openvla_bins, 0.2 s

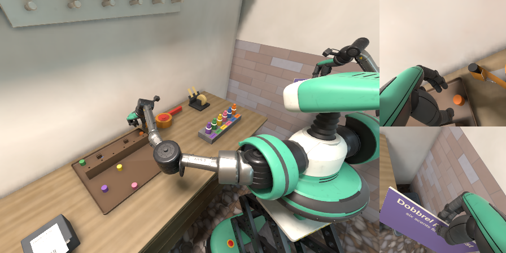R 675 -243 906, -1 77 63, -1 -63 77, 0, tips 15 39 124, 23 52 125, 5 52 125, -10 43 56, -22 42 51. L -291 -3 989, 0 75 66, 86 34 -39, 39, tips 15 -19 124, 24 -73 125, 6 -74 125, -10 -40 66, -21 -39 60. Base. Camera 717, 2 -77 -63

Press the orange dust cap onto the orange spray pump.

128 128 128 128 128 128 0 128 128 128 128 128 128 128 128 128 128 128 128 128 128 128 124 142 143 128 126 128 105 128 128 128 128 128 128 128 128 128 128 128 128 128 128 128 128 128 128
